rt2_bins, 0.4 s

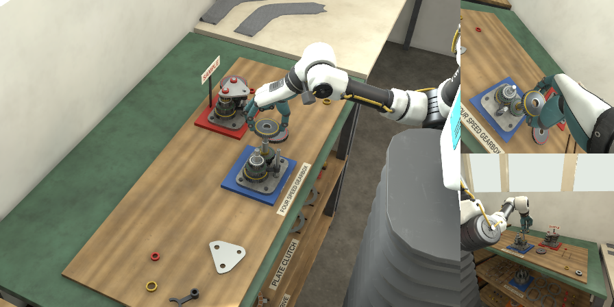R 413 -304 163, 1 0 -100, 100 9 1, 58, tips 15 11 125, 24 84 125, 6 84 125, -10 43 56, -22 42 51. Camera 292 715 1074, 15 -69 -70, -98 -21 1

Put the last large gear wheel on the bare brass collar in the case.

0 129 135 122 128 128 131 139 128 128 128 128 128 128 128 128 128 128 128 128 128 128 128
